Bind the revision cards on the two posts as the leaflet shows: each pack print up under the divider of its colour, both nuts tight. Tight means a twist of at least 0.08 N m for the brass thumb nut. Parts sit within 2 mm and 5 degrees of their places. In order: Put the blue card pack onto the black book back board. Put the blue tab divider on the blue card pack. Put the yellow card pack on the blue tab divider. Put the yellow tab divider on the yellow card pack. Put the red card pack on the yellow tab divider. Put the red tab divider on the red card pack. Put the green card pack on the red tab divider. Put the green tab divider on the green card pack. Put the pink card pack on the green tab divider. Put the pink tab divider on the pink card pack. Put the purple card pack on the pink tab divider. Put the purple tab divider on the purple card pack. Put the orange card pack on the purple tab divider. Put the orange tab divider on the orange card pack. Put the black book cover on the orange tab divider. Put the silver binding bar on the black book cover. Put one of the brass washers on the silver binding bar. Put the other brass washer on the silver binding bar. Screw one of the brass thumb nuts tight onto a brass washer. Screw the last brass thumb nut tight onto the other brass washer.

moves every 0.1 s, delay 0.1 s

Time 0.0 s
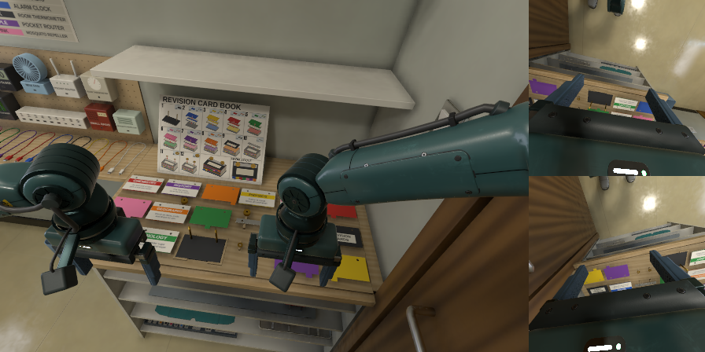C541 R517609305500600500401500511110e564510267 L446609304499600499401500512110e375566282

hold
B501501500
B505505500
B511510501
B517515501
B522520502
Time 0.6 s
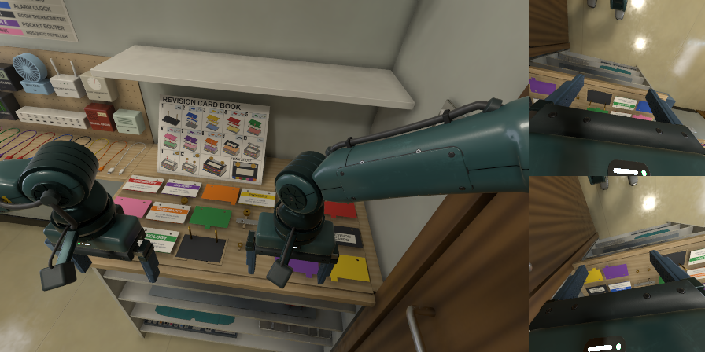C541 R515609308500600500401500511110e561510272 L444609306499600500401499512110e372566287

B526524502
B530528502
B533531502
B536534502
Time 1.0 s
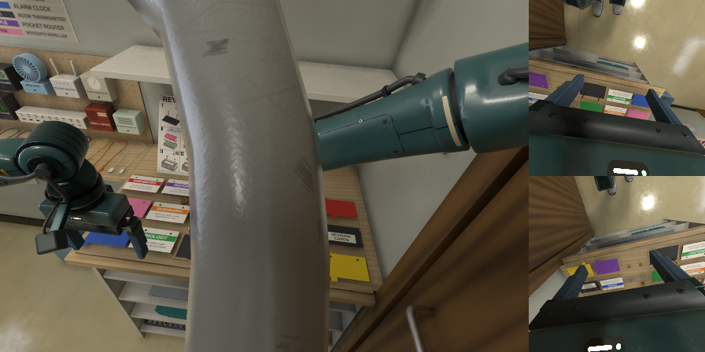C541 R505609321500600500401500511110e551510286 L434609319499600500401500512110e362566300

B539536503
B540537503
B541538503
B541538502
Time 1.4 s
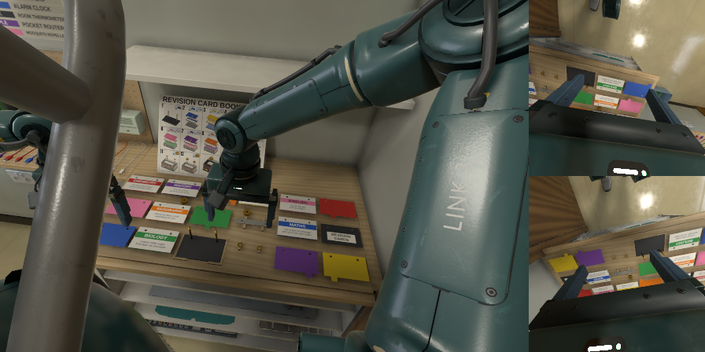C541 R489609342500600500400500510110e537510305 L418609340500600499401500511110e348566317

B541538502
B539536503
B537534503
B534532502
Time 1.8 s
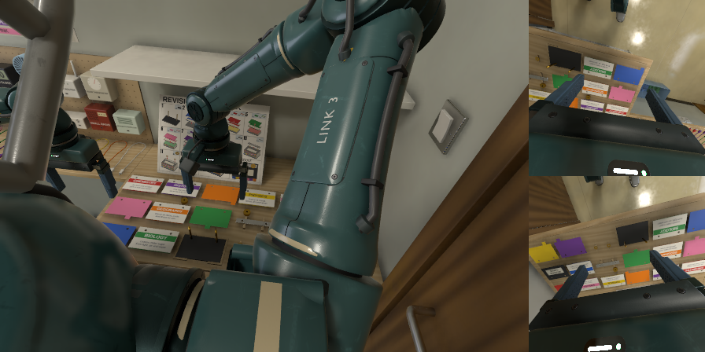C541 R476609358500600500400500509110e522510324 L405610356500600499401500510110e333566335

B531529502
B527525502
B522520502
B517516501
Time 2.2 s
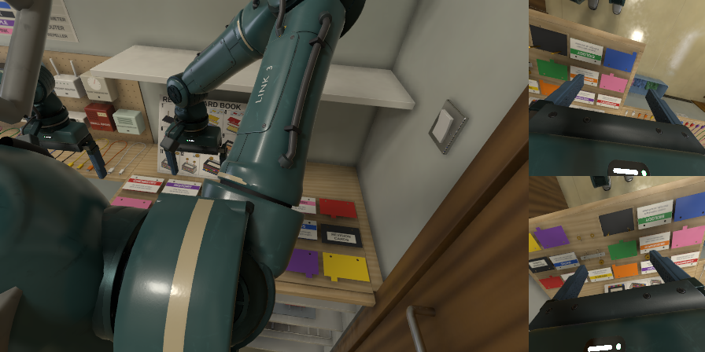C541 R465610372500600500400500509110e512510337 L394610369500600499400500509110e323566347

B512511501
B507506500
hold
hold
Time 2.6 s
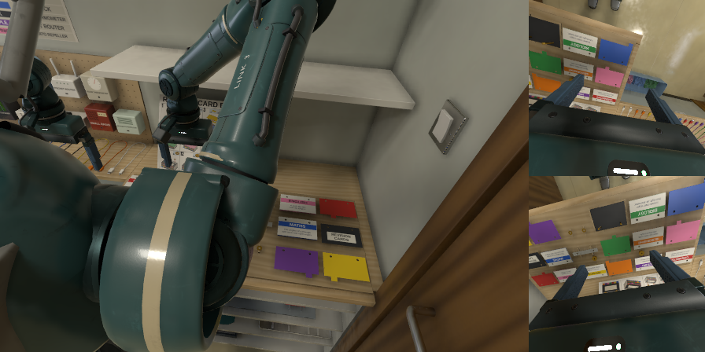C541 R461610377500600500400500508110e510510341 L390610374500600499400500509110e320566350

hold
hold
hold
hold
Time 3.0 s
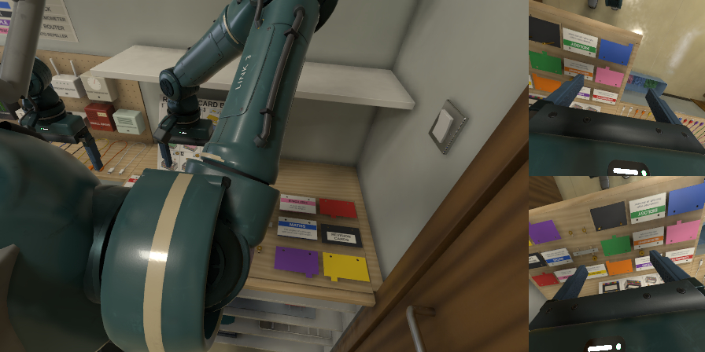C541 R461609377500600500400500508110e510510341 L391609374500600499400500509110e320566350

hold
R500501500 L500501500
R500506500e500506500 L500506500e500506500
R500513500e500513500 L500513500e500513500
R500519500e500519500 L500519500e500519500
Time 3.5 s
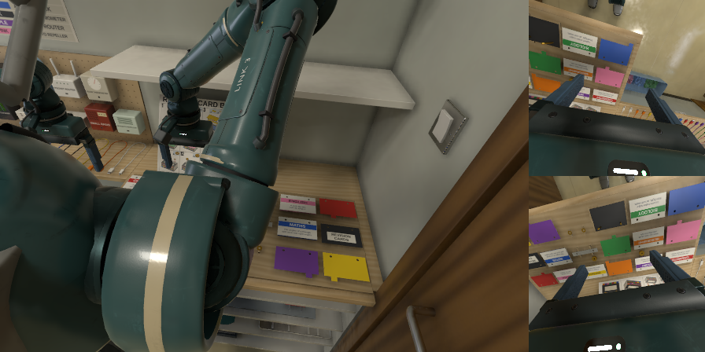C541 R461612377500600500400500508110e510512341 L391612374500600499400500509110e320569350

R500523500e499522501 L500523500e500522500
R500527500e499524502 L500527500e500524499
R500525500e500523502 L500525500e500523499
R500522500e500521501 L500521500e500521500
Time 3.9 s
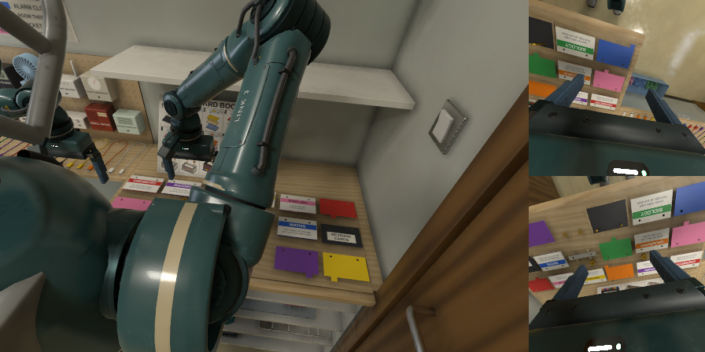C541 R461623377500600500400500508110e509522342 L391623374500600499400500509110e320579350

R500520500e500520500 L500520500e500520500
R500519500e500520499 L500519500e500520500
R500519500e500520499 L500519500e500520500
R500521500e500521500 L500521500e500521500
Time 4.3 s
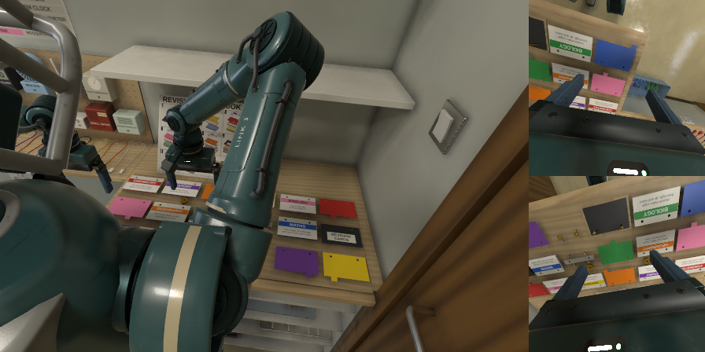C541 R461631377500600500400500508110e509531342 L391631374500600499400500509110e320587350

R500521500e500521500 L500521500e500521500
R500521500e500521500 L500521500e500521500
R500520500e500521500 L500520500e500520500
R500521500e500521500 L500521500e500521500
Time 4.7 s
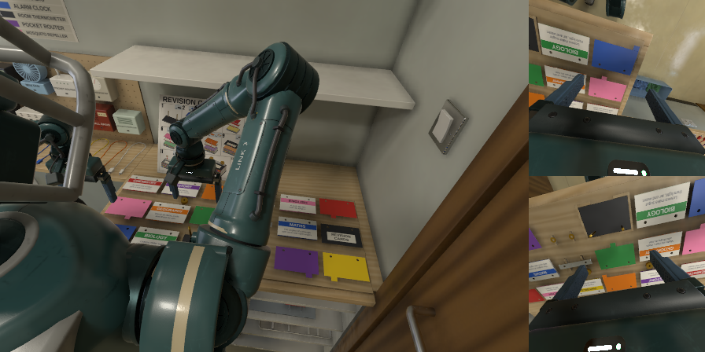C541 R461641377500600500400500508110e509540342 L391641374500600499400500509110e320596350

R500518500e501520499 L500518500e500520500
R500512500e501517497 L500513500e500517501
R500505500
L500501500
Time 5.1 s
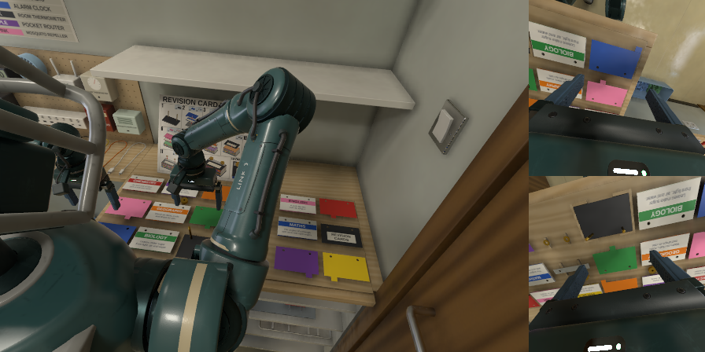C541 R461646377500600500400500508110e510546341 L391646374500600499400500509110e320603350

R500500500
hold
hold
hold
R500501501
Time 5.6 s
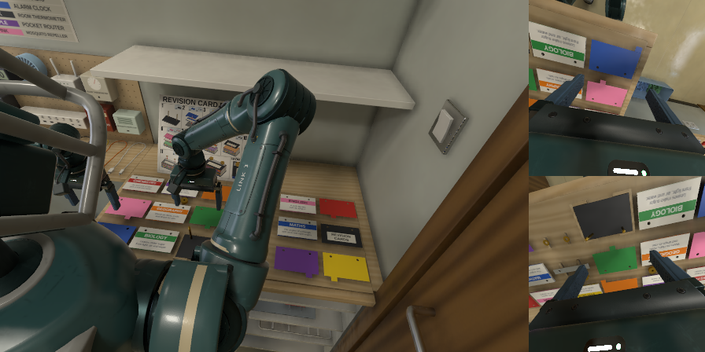C541 R461646377500600500400500508110e510546341 L391646374500600499400500509110e320603350

R499501503501498501500
R498500506503496501500
R496500509505494502500
R495500513507492503500
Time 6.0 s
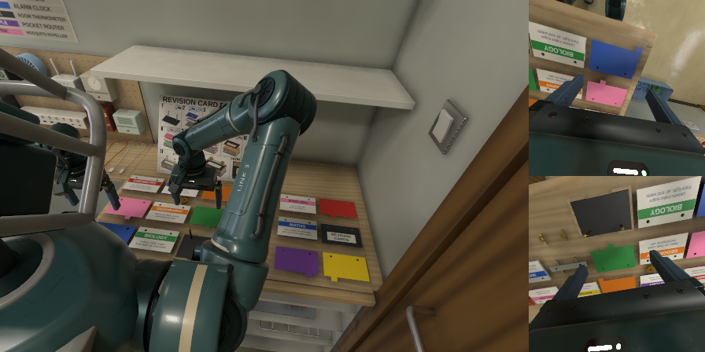C541 R460646379498600504400498503110e510546341 L391646374500600499400500509110e320603350

R494500517508490504500e508507502
R492499520510488504500e509508503
R490497522512486505500e510508503
R488495525514483505500e510508502
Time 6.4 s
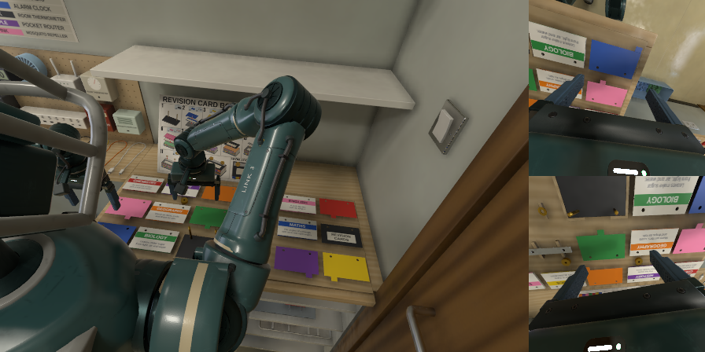C541 R457645387490598516401492485110e513549342 L391646374500600499400500509110e320603350

R487493527516481505500e511510502
R485491528518480506500e512511502
R483488529519479506500e513511502
R482484529521478505500e513512502
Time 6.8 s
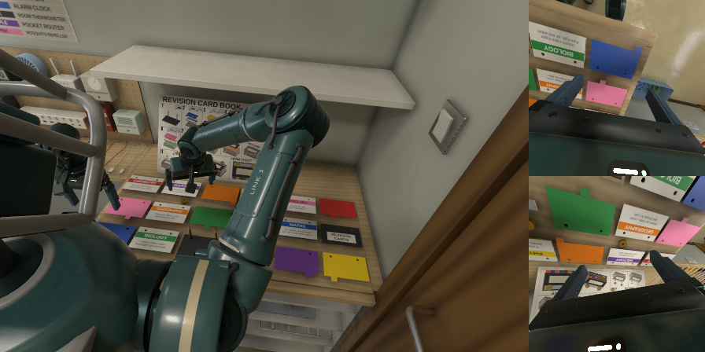C541 R450641399474590535411492455110e518554344 L391646374500600499400500509110e320603350

R481480528524476505500e515514502
R481477526526475504500e516515501
R482474523527474503500e516516500
R482472519529474503500e516516499
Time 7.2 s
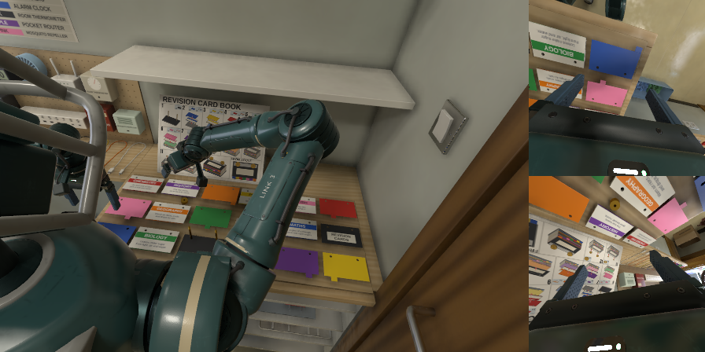C541 R442632410452572551434508426110e524560344 L391646374500600499400500509110e320603350

R484469516531473502500e518518499
R486468511533473500500e518519498
R489468506534474498500e519520497
R492471500535474497500e519522496
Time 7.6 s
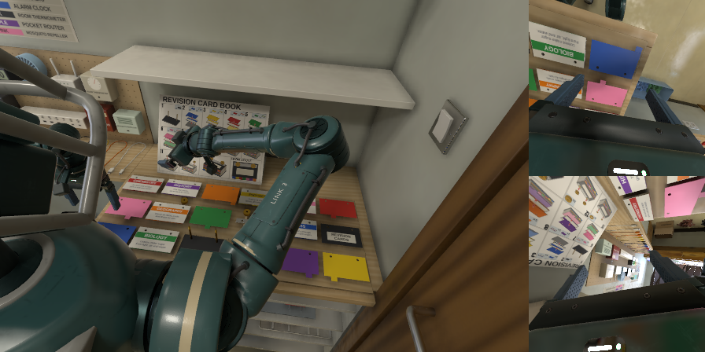C541 R435619414430545555466546418110e531567344 L391646374500600499400500509110e320603350

R496473495537474496500
R499478489537475494500
R503483485538476492500e518521492
R506490482538476490500e517522492
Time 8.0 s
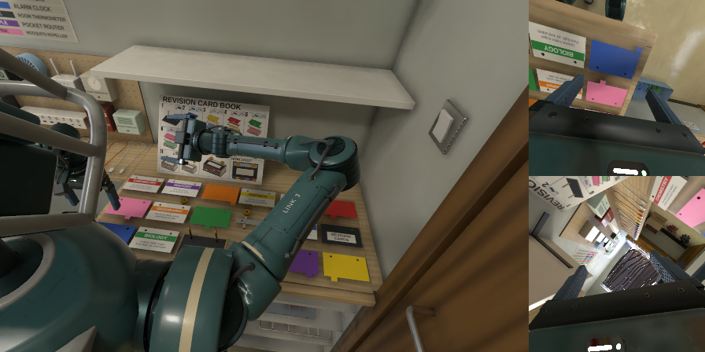C541 R434609410413523544497585448110e539576341 L391646374500600499400500509110e320603350

R511499480537477488500e516521491
R514506478536478486500e516519489
R518513477536478484500e515518488
R523521478535478482500e514518488
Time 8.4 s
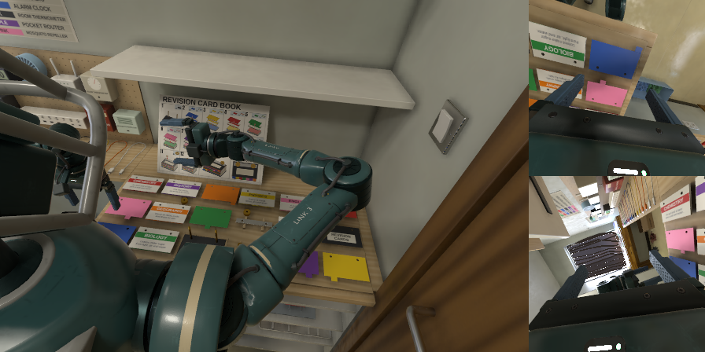C541 R441611401406521525523597504110e546584337 L391646374500600499400500509110e320603350

R527528480533479481500e514519487
R531533481530480480500e513516486
R536539483528480478500e511514487
R540541486526480477500e510513487
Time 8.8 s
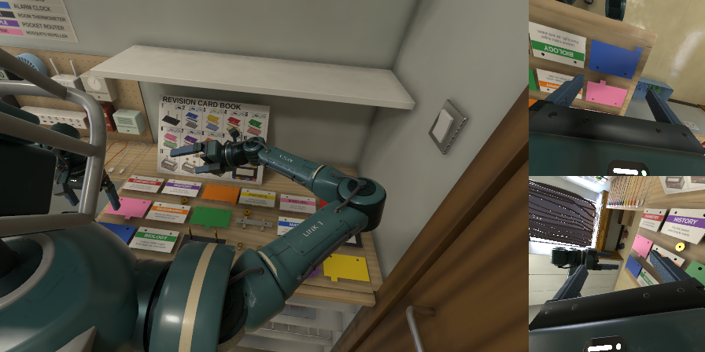C541 R454624393409540510539574555110e552591331 L391646374500600499400500509110e320603350

R545542488523481476500e510513486
R549543489520483475500e510512485
R552541491517484475500e509509485
R554539492514484475500e508508486 Le500502500
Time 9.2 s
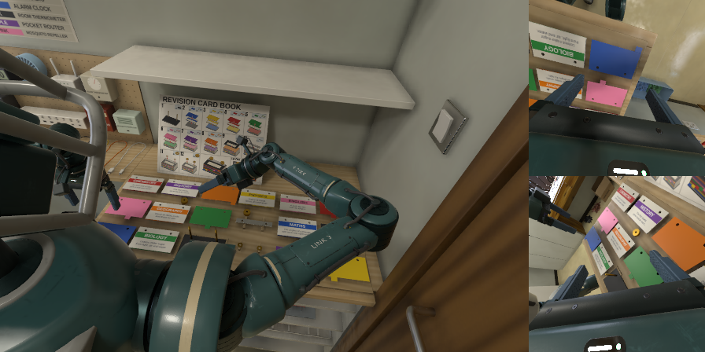C541 R475642389426567505540538584110e556596324 L391646374500600500400500509110e320603350

R556536493511485475500e506508486
R557532493508487476500e506505487
R557529492506488477500e506506486
R555523492505489478500e505504488
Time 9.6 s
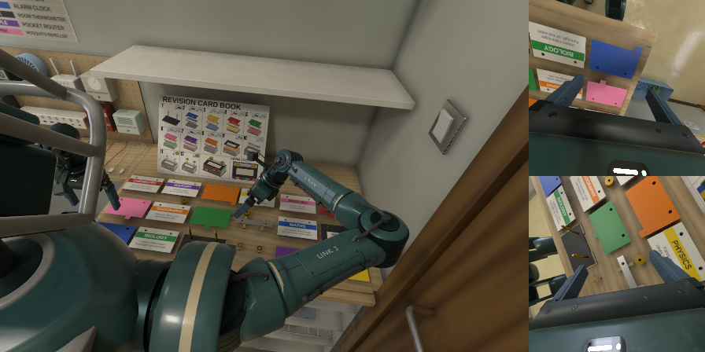C541 R502657386455589504528510595110e559599318 L391646374500600499400500509110e320603350

R553519491503490479500e505505487
R550515491501492480500e504505489
R546513491500493482500
R541509493500494484500
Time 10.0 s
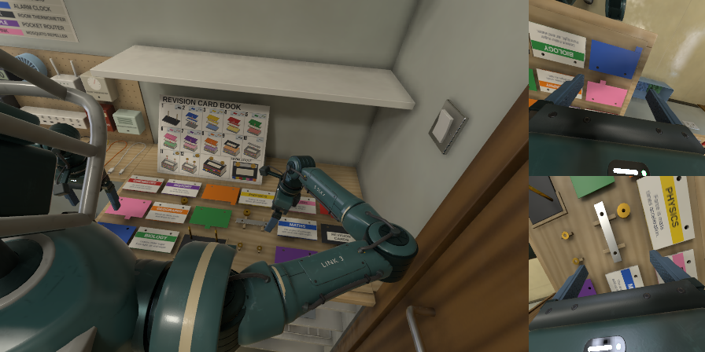C541 R520663383478597503519502598110e561601313 L391646374500600499400500509110e320603350

R536506493499495486500
R530504493498496488500e502503493
R525503493499497491500
R519502495499498493500
